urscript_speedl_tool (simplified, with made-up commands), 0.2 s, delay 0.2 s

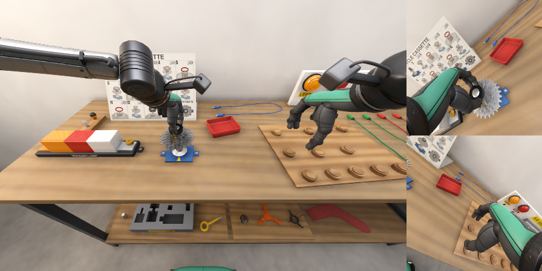R 245 221 254, 1 100 0, 0 0 100, 60, tips 15 9 124, 24 84 125, 6 85 125, -10 40 66, -22 39 59. L -84 260 333, 0 100 1, -5 1 -100, 33, tips 15 -24 124, 25 -71 125, 6 -74 125, -10 -43 56, -22 -42 51. Base. Head 0 33. Camera 1275, 0 67 74, 100 0 0

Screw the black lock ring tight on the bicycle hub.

right: speedl(in_tool([0.000, 0.000, 0.000, 0.00, 0.00, 0.00]), a=5)
right: rq_move(94)
right: set_thumb([0.000, 0.000, 0.000])
right: set_index([0.000, 0.000, 0.000])
right: set_middle([0.000, 0.000, 0.000])
right: set_ring([0.000, 0.000, 0.000])
right: set_little([0.000, 0.000, 0.000])
left: speedl(in_tool([0.000, 0.005, -0.002, 0.00, 0.05, 1.66]), a=5)
left: rq_move(207)
left: set_thumb([0.000, 0.000, 0.000])
left: set_index([0.000, 0.000, 0.000])
left: set_middle([0.000, 0.000, 0.000])
left: set_ring([0.000, 0.000, 0.000])
left: set_little([0.000, 0.000, 0.000])
set_base([0.000, 0.000, 0.00])
set_head([0.00, 0.00])
